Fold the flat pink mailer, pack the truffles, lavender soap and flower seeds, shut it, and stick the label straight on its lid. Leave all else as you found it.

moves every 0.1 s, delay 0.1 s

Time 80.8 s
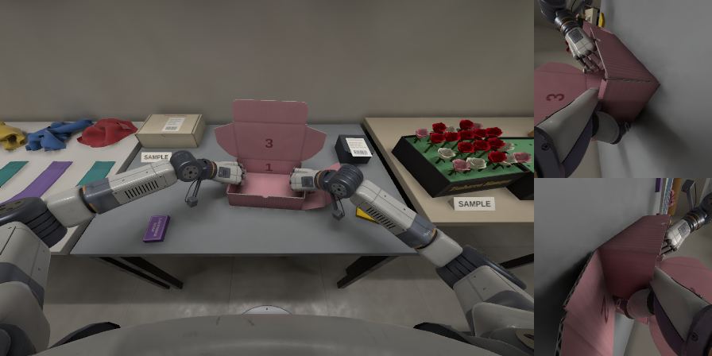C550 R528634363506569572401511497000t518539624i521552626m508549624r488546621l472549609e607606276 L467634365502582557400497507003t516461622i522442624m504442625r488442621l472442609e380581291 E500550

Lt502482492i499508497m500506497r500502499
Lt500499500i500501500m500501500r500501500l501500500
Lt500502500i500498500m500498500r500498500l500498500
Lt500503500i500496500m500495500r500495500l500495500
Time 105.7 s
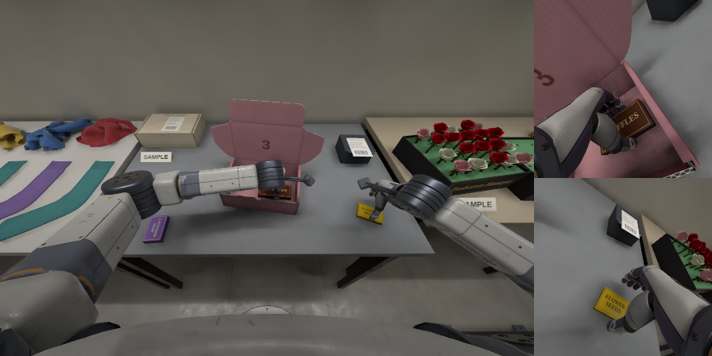C550 R583625330501600500539500592081t515499624i521595625m504595625r488595622l472596607e631586247 L508634353501600500485500401053t515492625i521424625m504424626r487424621l473410609e421586313 E500550

Lt500504500i500496500m500496500r500495500l500496498
Lt499509500i500485500m500485500r500487500l500492497
Lt499512500i500483500m500483500r500483500l499489496
Lt500506500i500487500l499493497
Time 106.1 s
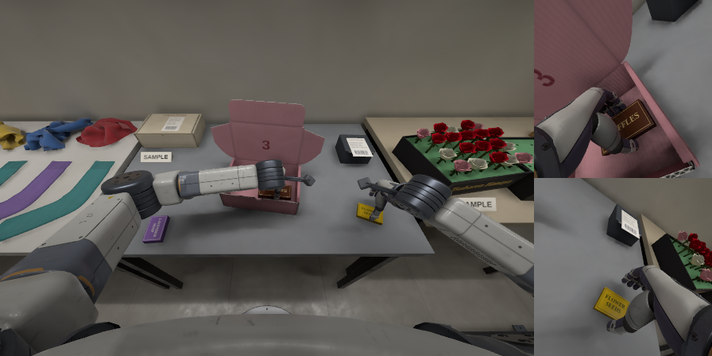C550 R583625330501600500539500592081t515499624i521595625m504595625r488595622l472596607e631586247 L508634353501600500485500401070t515499625i521414626m504414626r487416622l473407608e421586313 E500550

Lt500499500i500495500l499500500
Ll500503501
hold
L500497500
L500493500
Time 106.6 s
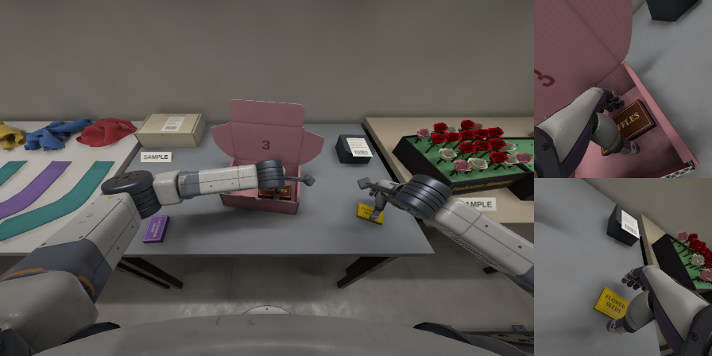C550 R583625330501600500539500592081t515499624i521595625m504595625r488595622l472596607e631586247 L508634353501600500485500401081t515501625i521405626m504405626r487406621l472405607e421586313 E500550

L500486500
L500477500
L498468499e499482507
L496462498500501501500
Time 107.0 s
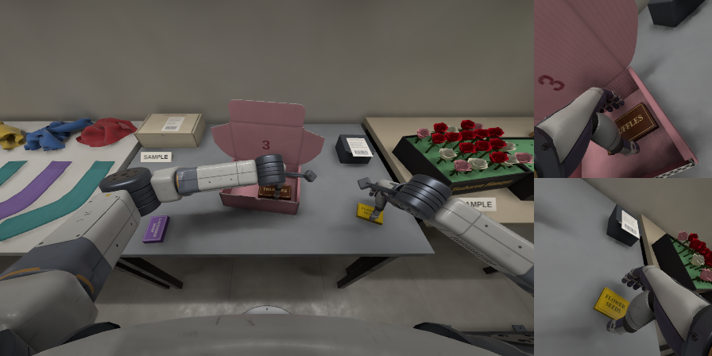C550 R583625330501600500539500592081t515499624i521595625m504595625r488595622l472596607e631586247 L508628353501600500485500401080t515501625i521405626m504405626r487406621l472405606e421584314 E500550

L489462496500504500500
L481468492500507500500
L469477488500510500500
L459487484500513500500
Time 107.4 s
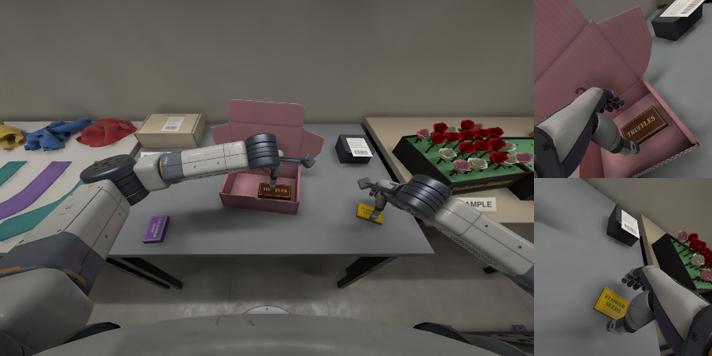C550 R583625330500600500539500592081t515499624i521595625m504595625r488595622l472596607e631586247 L503613351501600500480501402080t515501625i521405626m504405626r487406621l472405606e415576315 E500550

L452495481500516500500e442491472
L449499480500517500500e441489465
L449499480500517500500
L448500479499517500500
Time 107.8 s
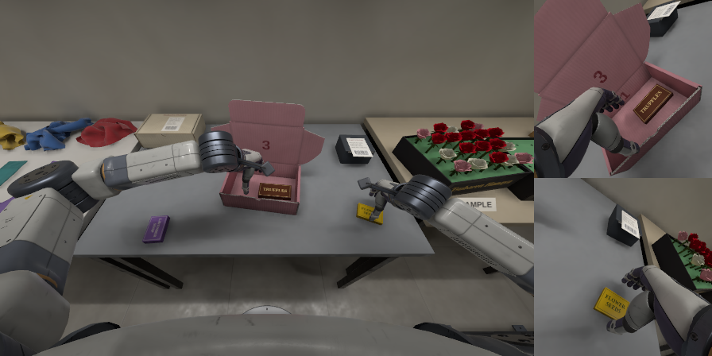C550 R583625330500600500539500592081t515499624i521595625m504595625r488595622l472596607e631586247 L484610344501600501459501409081t515501625i521405626m504405626r487406621l472405606e392572304 E500550

L448500479499517500500
L448500479500517500500
L449499479500517500500
L448499480500517500500
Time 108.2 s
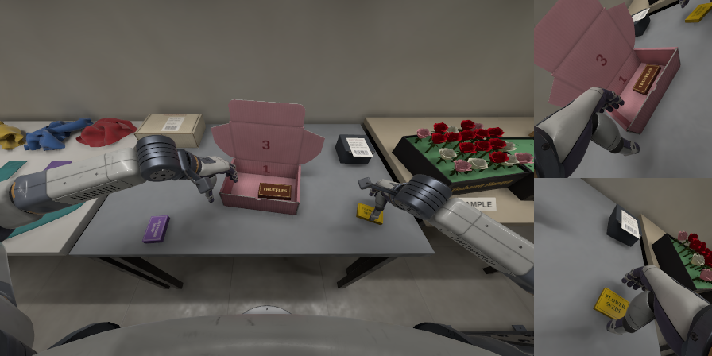C550 R583625330500600500539500592081t515499624i521595625m504595625r488595622l472596607e631586247 L461609334501600501437501422081t515501625i521405626m504405626r487406621l472405606e370566281 E500550

L448500480500517501500
L447500480500517501500
L449500480499518500500
L451501480499520500500
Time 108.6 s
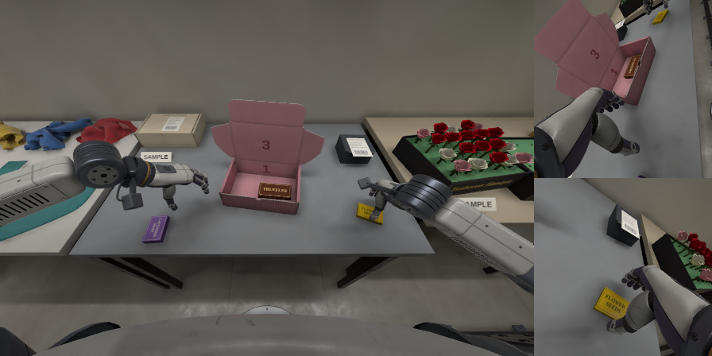C550 R583625330500600500539500592081t515499624i521595625m504595625r488595622l472596607e631586247 L439609326500600501420501440081t515501625i521405626m504405626r487406621l472405606e358557256 E500550

L454504481500523500500
L457507483500525501500
L465511486500524500500
L473517489499521500500
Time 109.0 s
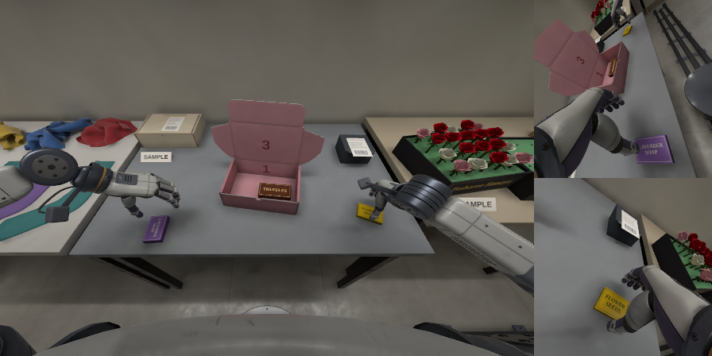C550 R583625330500600500539500592081t515499624i521595625m504595625r488595622l472596607e631586247 L419610318500600501405501468081t515501625i521405626m504405626r487406621l472405606e356551242 E500550

L482522493499516500500
L490526496500510501500
L496525498500505501500
L499522499
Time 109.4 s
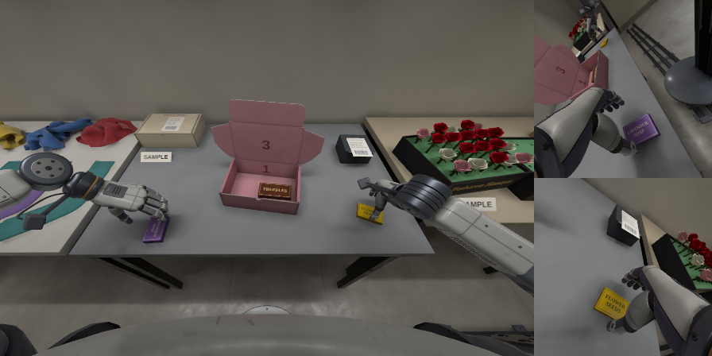C550 R583625330501600500539500592081t515499624i521595625m504595625r488595622l472596607e631586247 L410619314501600501400501492081t515501625i521405626m504405626r487406621l472405606e356552242 E500550

L500514501
L500507500
hold
hold
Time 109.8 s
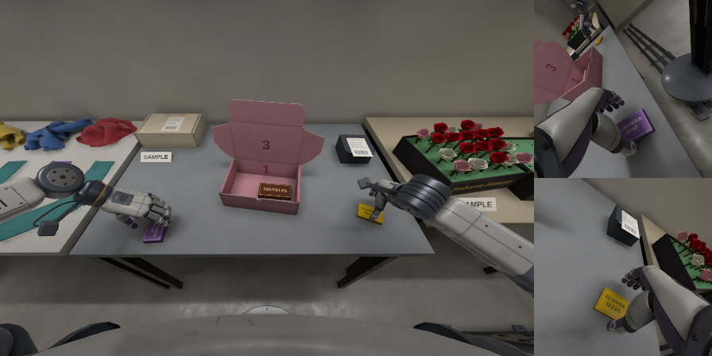C550 R583625330501600500539500592081t515499624i521595625m504595625r488595622l472596607e631586247 L410626314500600500400500493081t515501625i521405626m504405626r487406621l472405606e356553244 E500550

hold
R501510500t500506500i500494500m500495500r500496500l500496502 L499509500t500497500i500503500m500504500r500506500l500513503
R502519501501500501500 L498518499
R502522501t500506500i500494500m500495500r500496500l500496502 L499521499t500497500i500503500m500504500
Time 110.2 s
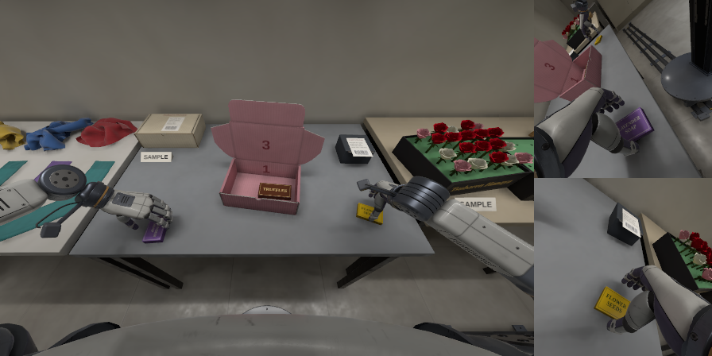C550 R584628330500600500539500592075t515502624i521592625m504592625r488593622l472594608e631586246 L410628314500600500400500493077t515499625i521407626m504407626r487408621l472411608e356553244 E500550

R501520500t500506500i500494500m500495500r500496500l500496501 L500518500t500497500i500503500m500505500r500506500l500506500
R500514500t500506500i500494500m500495500r500496500l500494501 L500513500t500497500i500503500m500505500l500505500
R500507500t500505500i500494500m500495500r500496500l500496500 L499507500t500497500i500503500m500505500r500505500l500505500
R500503500t500505500i500494500m500495500r500495500l500500499 Lt500497500i500503500m500505500r500505500l500505500
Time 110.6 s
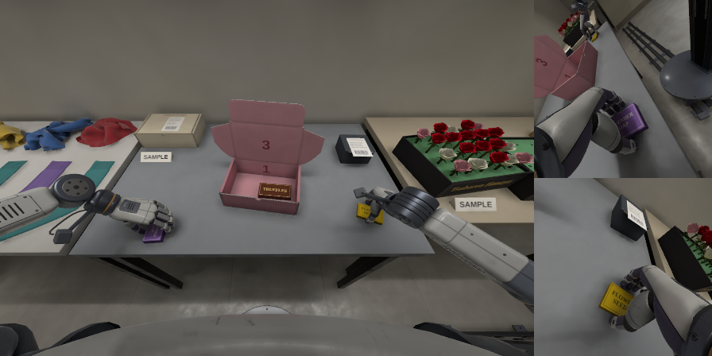C550 R584635331500600501539500592061t515509624i521584625m504586625r488588622l473585610e630589244 L409635313500600500400500493069t515496625i521410626m504413626r487415621l472421609e357555246 E500550

Rt500505500i500495500m500495500r500495500 L500500500t500497500i500503500m500505500r500505500l500505500
Ri500495500m500495500r500495500l499503498 Lt500497500i500503500m500505500r500505500l500505500
Rt500504500i500495500m500495500r500495500l499503498 Lt500497500i500503500m500505500r500505500l500505500
Rt500499500i500501500m500495500r500495500l499503498 Lt500496500i500504500m500506500r500505500l501505500
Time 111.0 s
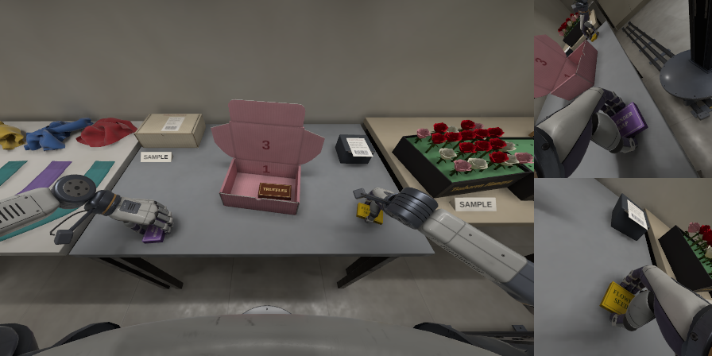C550 R584635331500600501539500592052t515513624i521579625m504580625r488582622l474583611e630589244 L409635314500600500400500493061t515492625i521414626m504419626r487421621l472427609e357556246 E500550

Ri501500500m500501500r500494500l499508498 Lt500496500m500506500r500505500l501505500
Rt500506500i500498500m500501500r500494500 Lt500496500i500504500m500506500r500505500l500505500
Rt501512499i500494500m500499500 Lt500501500i500504500m500501500r500499500l500505500
R500499500t501515498i499493499m500497499r500498499 L500499500i500504500l500505500
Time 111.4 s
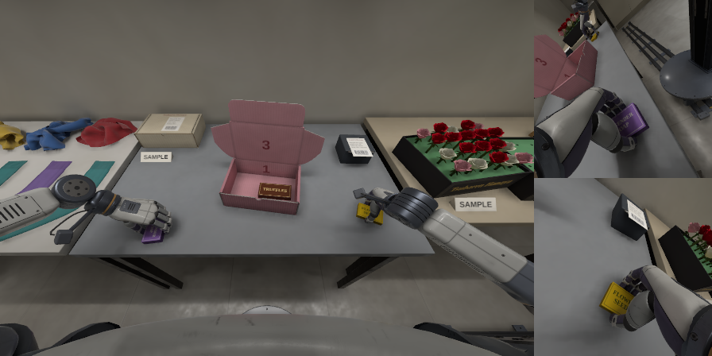C550 R584635331500600501539500592052t515512624i521579625m504580625r488577622l473589609e630589244 L409635314500600500400500493054t516491625i521418626m504424626r487425622l472433609e357556246 E500550

R500494500r500497499 L500494500i501505499l500505500
R500488500i500491499m500496499 L500486500i501505499m500500499l500505500
R500480500t499513499r500497500 L500477500i500505500l500505500
R499473500 L501470500500499500500i500504501l500505500
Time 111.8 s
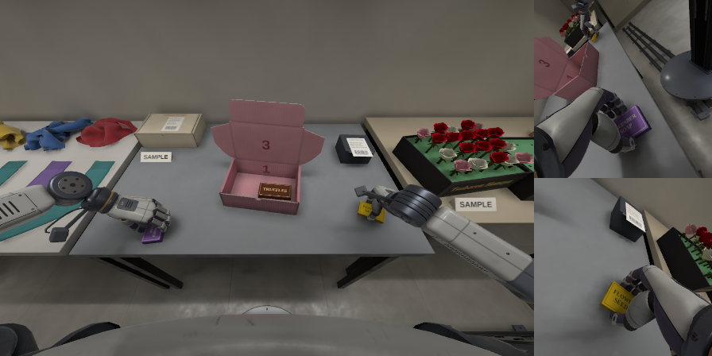C550 R584633330500600501539500592049t516514624i521578625m504579625r487577621l472590609e630588244 L409632314500600500400500493053t516492625i521423625m504424626r487423622l472439609e357555245 E500550

R498468500i500492499m500497500 L503466501500497500500i500504500l500505500
R495466501499499500500 L506464503500495500500i500505500l500505500
R489467503499498500500 L511467507499490500500i500506500
R481472505500498500500 L518474511499485500500
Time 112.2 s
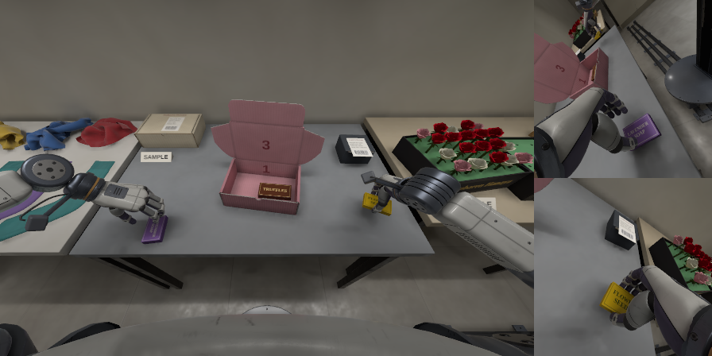C550 R583618331500600500538500592049t515514625i521578625m504578625r487577622l472590609e631585248 L411616315500600501401500487050t516492625i521430625m504424625r487423622l472446609e356551242 E500550

R473480508500497500500 L525482516500479500500i500506500
R466487510500496500500 L531489519500476500500i500506500
R462491511500496500500 L536493522500475500500i500506500
R464494511500496500500 L539497524500476500500i500506500e503510530
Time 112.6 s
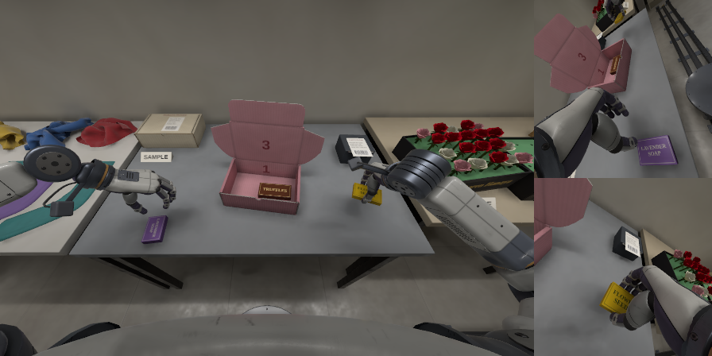C550 R570610334500600501534500594049t515514625i521578625m504578625r487577622l472590609e625592261 L423609322499600500410499457046t516491625i521437626m504424625r487423622l472447609e356552244 E500550

R470497509500497500500 L541499526501477499500i500506499
R476498507500497500500 L543500526501478499500i500506499
R487499504 L544501525500479500500i500506500
L544501526500479500500
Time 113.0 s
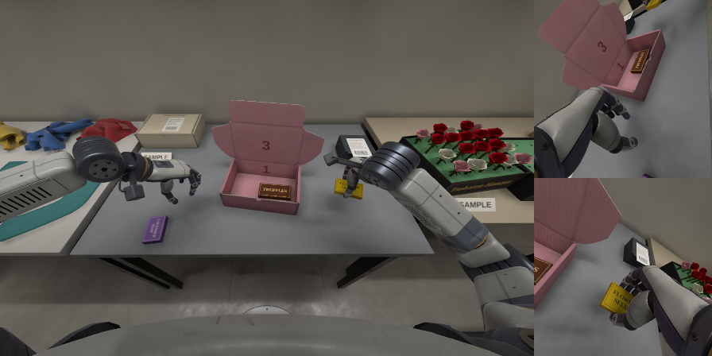C550 R558609338500600500529500596049t515514625i521578625m504578625r487577622l472590609e615598274 L441609333500600500429500430043t516491625i521444625m504424625r487423622l472447609e360558260 E500550

R500500500 L544501527500479500500i500504500e526516554
L544501527500479500500t500492499i500501499m500501500l500491500
L543501527501480500500t500487499i500503498m500503500r500501500l500492500
L543501526501480500500t499491500i500502500m500505500r500505500l500502500
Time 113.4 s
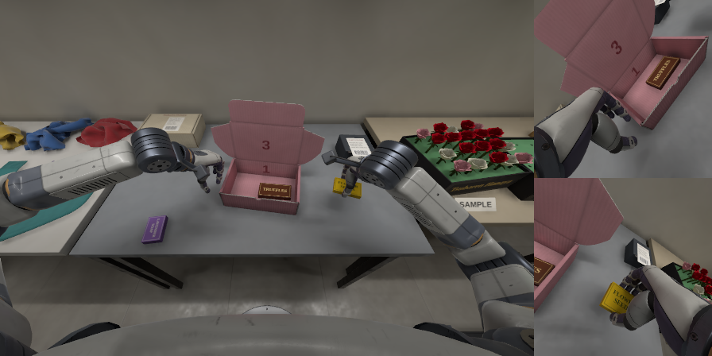C550 R558609338500600500529500596049t515514625i521578625m504578625r487577622l472590609e614599275 L457609343500600499449499414039t516490625i521448625m504424625r487423622l472445609e371565283 E500550

L540501524500481500500t499492500l500506500
L536501522500483500500t500494500m500505500r500505500
L530501518500486500500t500493500m500505500r500505500e537504529
L523501513501489500500t500494500m500505500r500505500e530501521
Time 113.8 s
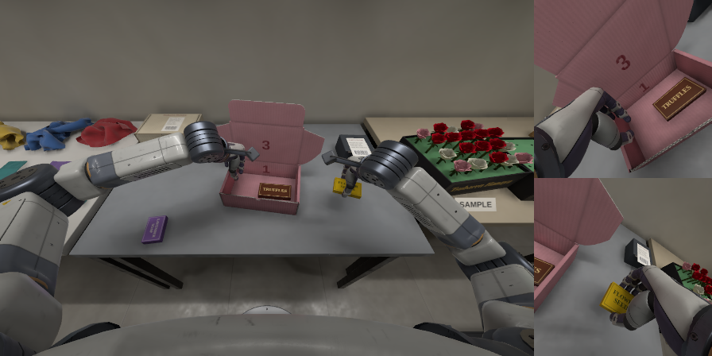C550 R558609338500600500529500596049t515514625i521578625m504578625r487577622l472590609e613599275 L476610354500600500478500403022t515477624i521450625m504430625r487429622l472446609e389571302 E500550

L513500508501494500500t500495500m500505500r500505500l500501500
Lt500495500m500505500r500505500
Lt500494500m500505500r500505500
L499500499500500500500t500494500m500505500r500505500
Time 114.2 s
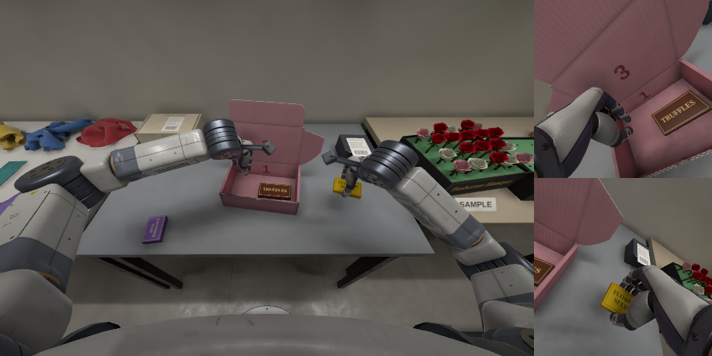C550 R558609338500600500529500596049t515514625i521578625m504578625r487577622l472590609e614599275 L481610357500600500485500401013t515471624i521450625m504436625r487435622l472447609e397571308 E500550

Lt500495500m500505500r500505500
Lt500495500m500505500r500505500
Lt500495500m500505500r500505500
L498500499500501500500t500504500i500492501m500495500r500496500l500491500
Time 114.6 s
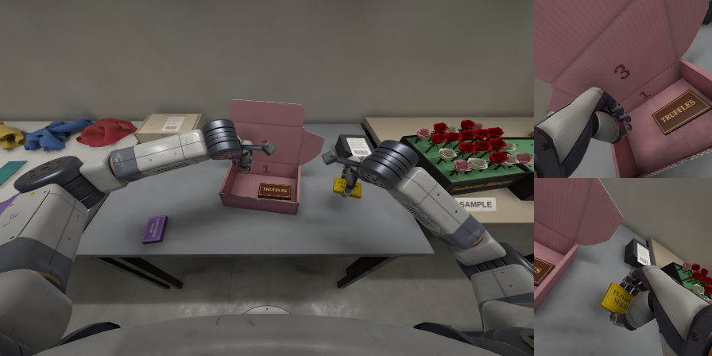C550 R558609338500600500529500596049t515514625i521578625m504578625r487577622l472590609e614599275 L481610357500600500485500401004t515465624i521450625m504441625r487440622l472447609e397571308 E500550

L490500494500504500500t500518500i500473501m500482500r500483500l500480500
L480500488500508500500t500530500i500465500m500475500r500475500l501473501
L470500482500513500500t500532500i500470500m500473501r500470500l499470499
L464499478500516499500i500478499m500480500l499478498
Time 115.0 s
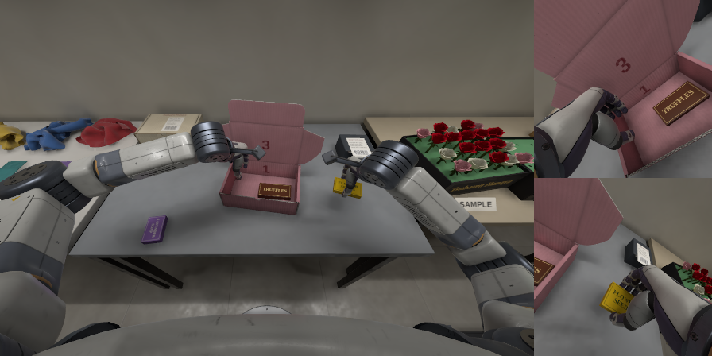C550 R558609338500600500529500596049t515514625i521578625m504578625r487577622l472590609e613599275 L475610353500600500477500403047t515484625i521422626m504423626r487423622l472424611e392571304 E500550

L459499476500518499500m500486499r500487499l501488497
L457499474499519500500m500493499l501493498
L455499473499520500500
L456499473500520500500
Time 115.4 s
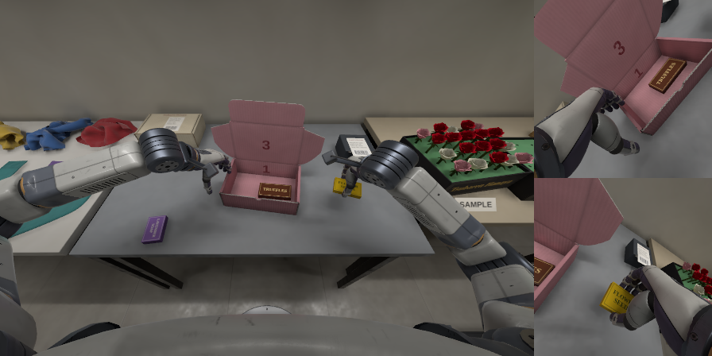C550 R558609338500600500529500596049t515514625i521578625m504578625r487577622l472590609e614599275 L457610343500600500451500413080t515501625i521406626m504406625r487405621l472406607e373567286 E500550

R497500501 L456499473500520500500
R492500502 L455499473500520500500
R483500505500499500500 L455499474499520500500
R474501507500498500500 L456500474499520500500
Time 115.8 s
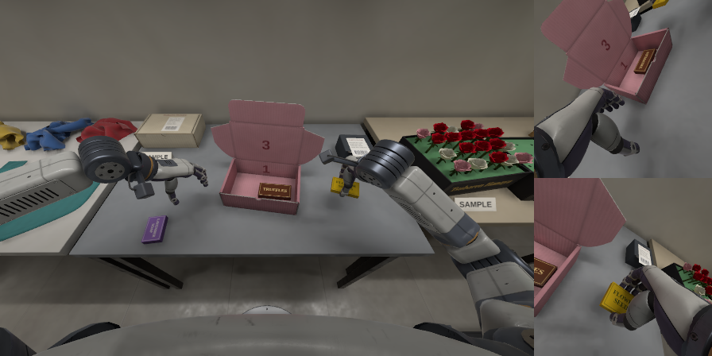C550 R555609338500600500529500596049t515514625i521578625m504578625r487577622l472590609e612599276 L438609331500600501428500431080t515501625i521406626m504405625r487405621l472405607e360559262 E500550

R463501511500497500500t499514498r501497499 L457502475499522500500
R455501513500496500500e465505532 L459503476500524500500
R450501514500496500500e461503532 L462506478500525500500
R449501514500496500500e458502530 L466509480500526500500
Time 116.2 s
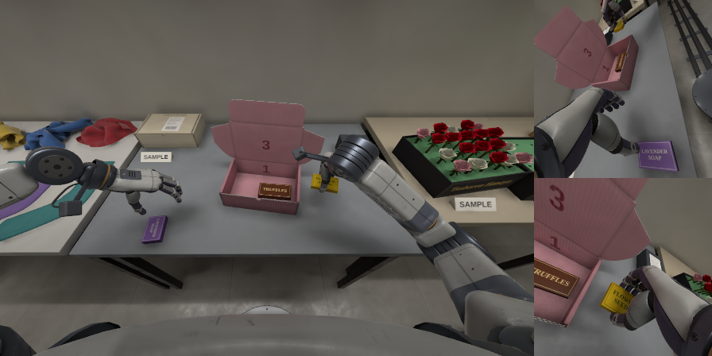C550 R539609343500600500524500597049t515514624i521578625m504578625r488577621l472590609e601602287 L420610320500600500409500458080t515501625i521406626m504405625r487405621l472405607e356552244 E500550

R449501514500496500500e457501527 L474514484499522500500
R450502514500496500500e458499524 L482519488499517500500
R451502513500496500500 L489523493500510500500
R455501512500497500500 L495525497500505500500
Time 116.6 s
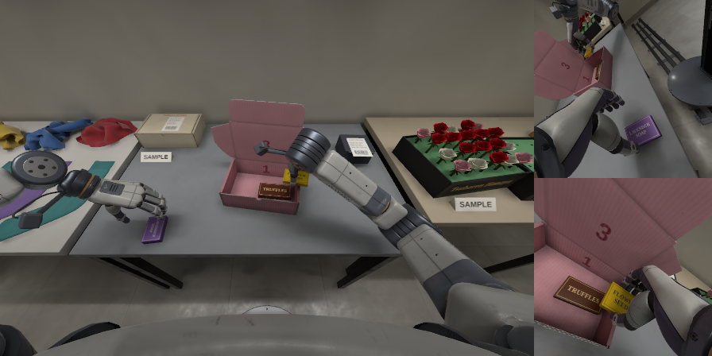C550 R519609349500600500519500598049t515514624i521578625m504578625r488577621l472590609e582603299 L410615314500600500401500484080t515501625i521406626m504405625r487405621l472405607e356550240 E500550

R463500510501497500500 L498523499
R472500508 L500518499
R485500504500499501500 L500510500
R495500501
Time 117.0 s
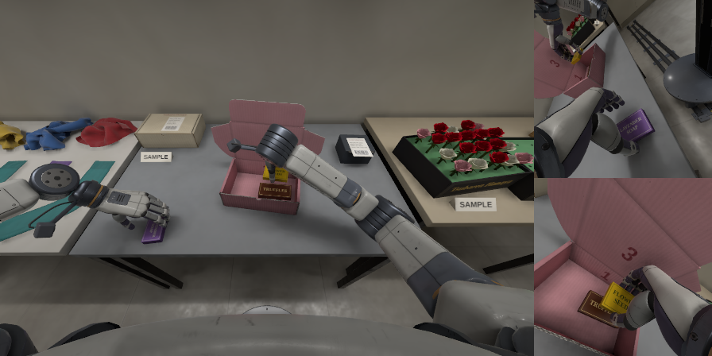C550 R502610353500600500515500599049t515514624i521578625m504578625r488577621l472590609e569601305 L409625313501600499401500488080t515501625i521406626m504405625r487405621l472405607e356552242 E500550

hold
hold
hold
R500510500t500514498r500498500 L500510500t500496500i500504500m500505500r500506500l500509502
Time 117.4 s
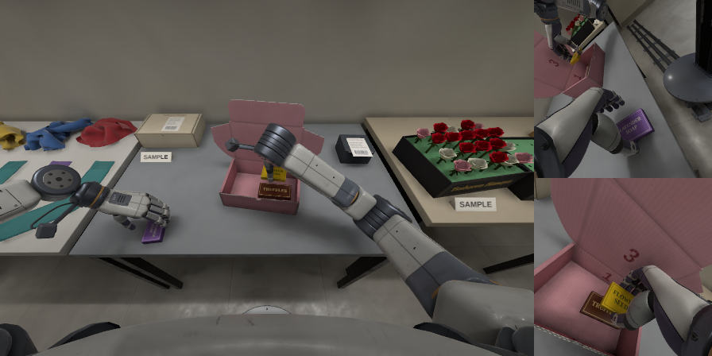C550 R502610353500600500515500599049t515514624i521578625m504578625r488577621l472590609e567601305 L409626313500600500401500488080t515501625i521406626m504405625r487405621l472405607e356552243 E500550

R500520500 L499520499500500501500l500511502
R501528500 L499523499t500496500i500504500m500505500r500506500l500510502
R501530500e508510490 L499519500t500496500i500504500m500505500r500506500l500507501
R500527500 L500512500t500496500i500504500m500505500r500506500l500506500
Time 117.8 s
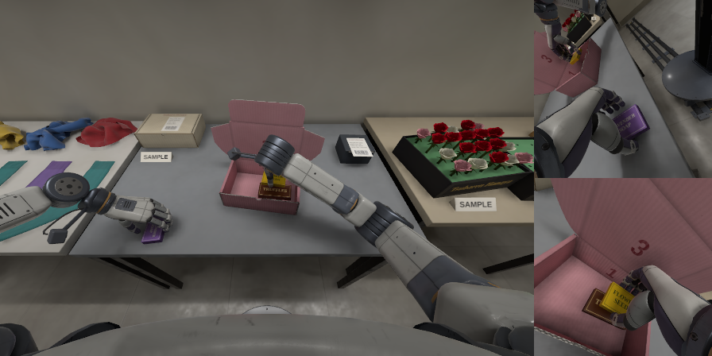C550 R502619353500600500515500599049t515514624i521578625m504578625r488578622l472590609e569604302 L408633313500600499401500488072t515497625i521410626m504410625r487411621l472416609e356554244 E500550

R500521500 L500505500501500500500t500496500i500504500m500505500r500506500
R500515500 L500501500t500496500i500504500m500505500r500505500l500504500
R500512500 Lt500496500i500504500m500505500r500505500l500505500
R500509500 Lt500496500i500504500m500505500r500505500l500506500
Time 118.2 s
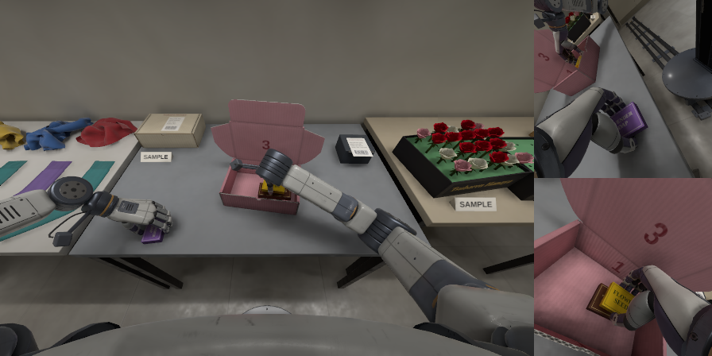C550 R502627353500600500515500599049t515514624i521578625m504578625r488578622l472590609e571607299 L408635313500600500401500488061t515492625i521415626m504417625r487418621l472422609e357555245 E500550

R500508500 Lt500496500i500504500m500505500r500505500l500505500
Lt500495500i500505500m500505500r500505500l500505500
R500501500 Lt499500500i500505500m500505500r500500501l500505500
Li500505500m500499500r500499500l500505500
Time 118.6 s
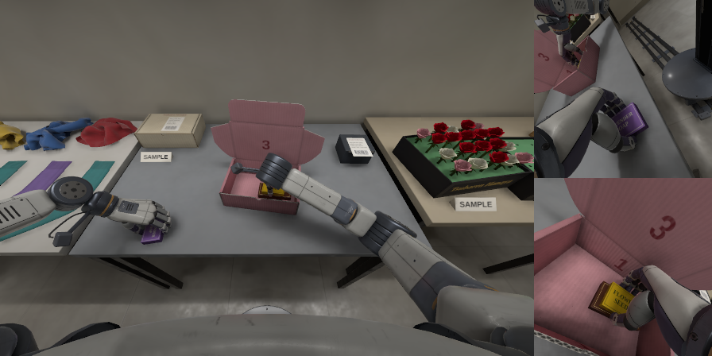C550 R502630353500600500515500599049t515514624i521578625m504578625r488578622l472590609e571609298 L408635313500600500401500488053t516489625i521420626m504422625r487423621l472429609e357555245 E500550

Lt499500500i500505500m500499500l501505500
Lt500498500i500501500m500501500r500501500l500496500
Lt501492500i500502500m500503500l500493500
Lt501486499i500505499m500504499
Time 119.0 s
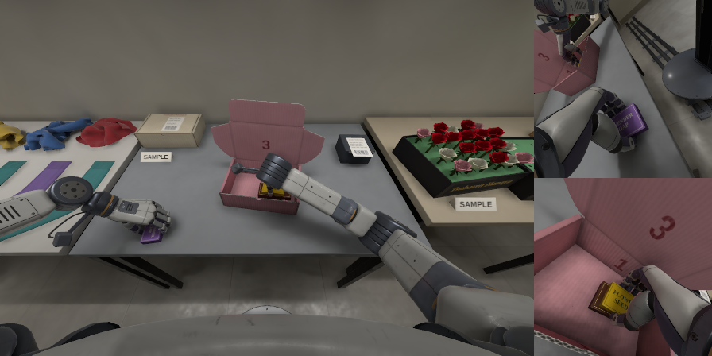C550 R502630353500600500515500599049t515514624i521578625m504578625r488578622l472590609e571609298 L408635313500600500401500488053t515491625i521423626m504422625r487423622l472431609e357554245 E500550

Lt501485499i500507499m500504499r500502500
Rt501510499i500494500m500498500r500498500
Rt500503500i500498500m500499500r500499500 L500494500t501485498i499509499m500506499l500502500
Rt500499500i500501500m500501500r500501500l500501500 L500486500r501502499
